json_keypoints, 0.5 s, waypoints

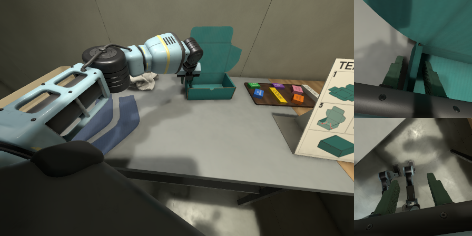R 339 -213 1049, 0 1 -100, 0 -100 -1, 50. L 770 293 844, 39 25 -88, 54 -84 0, 35. Base. Head 30 47. Camera 219 40 1188, 59 34 -73, 50 -87 0
{"right": {"points": [338.6, -214.0, 1168.9, 338.8, -178.0, 1049.2, 338.8, -247.8, 1048.6]}, "left": {"points": [722.6, 262.8, 950.1, 784.7, 269.4, 844.0, 755.1, 316.0, 843.9]}, "base": [0.0, 0.0, 0.000], "head": [0.518, 0.820]}

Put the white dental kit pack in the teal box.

{"right": {"points": [338.3, -213.7, 1169.0, 338.5, -177.8, 1049.3, 338.5, -247.6, 1048.7]}, "left": {"points": [707.0, 225.5, 1037.9, 757.1, 225.1, 925.4, 727.6, 271.8, 925.6]}, "base": [-0.1, 0.1, 0.000]}
